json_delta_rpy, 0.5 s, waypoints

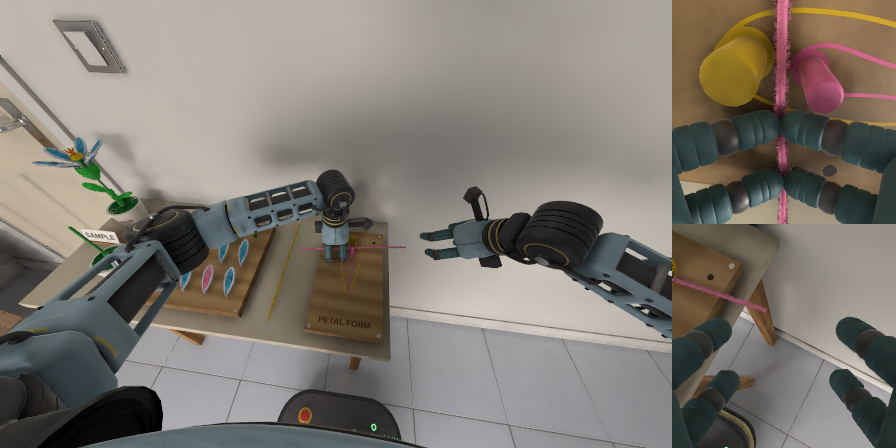R 468 -188 119, 54 29 -79, 46 -89 0, 60, tips 19 -38 131, 19 38 131, -19 38 131, -19 -37 131. L 490 56 -6, 0 0 -100, -99 -16 0, 0, tips 19 6 109, 19 -10 109, -19 -8 109, -19 8 109. Base. Head 7 48. Camera 131 9 522, 66 8 -75, 12 -99 0

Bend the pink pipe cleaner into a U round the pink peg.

{"right": {"position": {"x": 0.0, "y": 0.1, "z": 0.0}, "thumb": {"thumb_x": 0.0, "thumb_y": -0.2, "thumb_z": 0.0}, "index": {"index_x": 0.0, "index_y": 0.2, "index_z": 0.0}, "middle": {"middle_x": 0.0, "middle_y": -0.4, "middle_z": 0.2}, "ring": {"ring_x": 0.0, "ring_y": -0.3, "ring_z": 0.0}}, "left": {"position": {"x": -0.2, "y": 0.1, "z": -0.6}, "grip": 0.35, "thumb": {"thumb_x": 0.0, "thumb_y": 23.4, "thumb_z": 2.5}, "index": {"index_x": 0.0, "index_y": -18.4, "index_z": 2.7}, "middle": {"middle_x": 0.0, "middle_y": -19.7, "middle_z": 3.0}, "ring": {"ring_x": 0.0, "ring_y": 19.7, "ring_z": 3.0}}, "head": {"pan": -0.1, "tilt": 0.0}}
